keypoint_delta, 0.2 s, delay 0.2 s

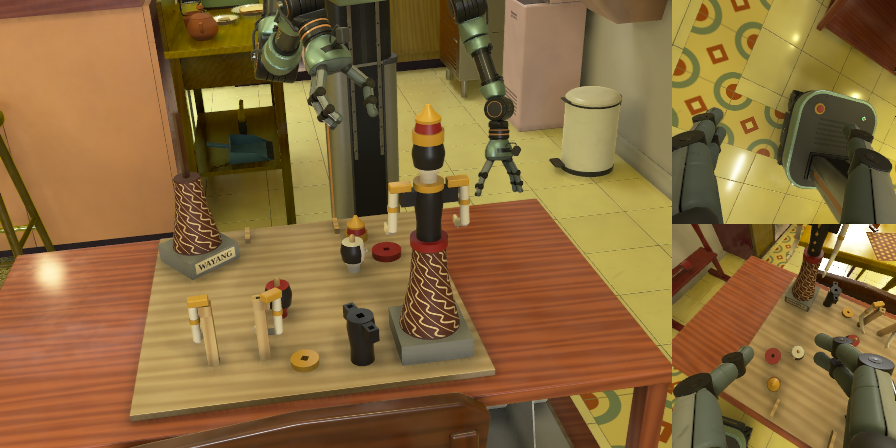R 1 461 1298, 35 75 -56, -80 -7 -60, 67, tips 0 -42 145, 12 42 147, -12 41 147. L 418 992 2061, -3 95 -31, -87 -19 -46, 126, tips 0 75 145, 12 -74 147, -12 -74 147. Base. Camera 1571, -3 46 89, 100 6 0

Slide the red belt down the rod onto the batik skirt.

R549582509477495458447491494t500500500i500501500m500500500 L500500500500500500500500500 B500500500
